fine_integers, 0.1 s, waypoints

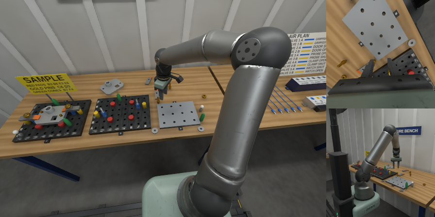R 524 79 143, 0 0 -100, -84 54 0, 40. Base. Camera 8 141 666, 62 -7 -78, -12 -99 0
52397,7853,14350,-14996,27557,9,3969,0,0,0

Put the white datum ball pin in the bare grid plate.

50556,-4041,14154,-17158,26312,36,3969,-2,0,0
